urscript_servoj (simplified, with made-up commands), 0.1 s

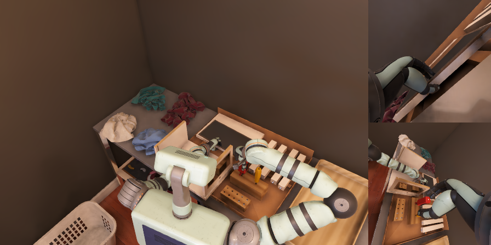R joints 119 82 -67 134 129 -80 67, 346 -108 422, 0 0 -100, 75 66 0, 40, tips 13 13 104, 18 66 106, 3 66 106. L joints 41 13 -14 63 18 -23 16, 699 135 50, 55 -15 -82, -79 21 -57, 27, tips 12 -20 105, 18 -59 105, 3 -59 104. Torso joints 234. Base. Camera -373 -312 1373, 62 38 -69, 45 -89 -9
right: servoj([2.0791, 1.4331, -1.1676, 2.3338, 2.2531, -1.3942, 1.1711])
right: rq_move(128)
right: set_thumb([0.013, 0.013, 0.104])
right: set_index([0.018, 0.066, 0.106])
right: set_middle([0.003, 0.066, 0.106])
left: servoj([0.7195, 0.2316, -0.2485, 1.1050, 0.3119, -0.4092, 0.2743])
left: rq_move(170)
left: set_thumb([0.012, -0.020, 0.105])
left: set_index([0.018, -0.059, 0.105])
left: set_middle([0.003, -0.059, 0.104])
set_torso([0.234])
set_base([0.000, 0.000, 0.0000])

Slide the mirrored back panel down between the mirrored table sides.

right: servoj([2.0790, 1.4311, -1.1681, 2.3289, 2.2546, -1.3958, 1.1682])
right: rq_move(127)
right: set_thumb([0.013, 0.012, 0.104])
right: set_index([0.018, 0.066, 0.105])
right: set_middle([0.003, 0.066, 0.105])
left: servoj([0.7293, 0.2320, -0.2555, 1.0764, 0.3193, -0.3979, 0.2714])
left: rq_move(165)
left: set_thumb([0.012, -0.019, 0.105])
left: set_middle([0.003, -0.061, 0.106])
